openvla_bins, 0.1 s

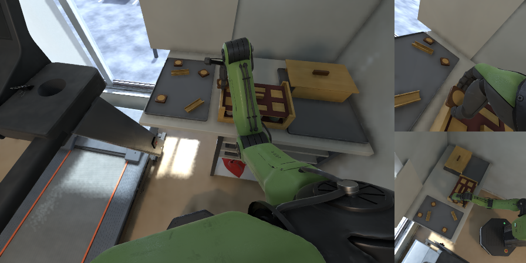R 109 -211 691, 0 54 84, 11 -84 54, 45, tips 15 16 124, 23 76 126, 7 77 125, -10 42 56. Base. Camera 600, 0 -54 -84

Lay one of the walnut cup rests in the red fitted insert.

137 140 126 129 132 133 82 128 128 128 128 128 128 128 128 128 128 128 128 128 128 128
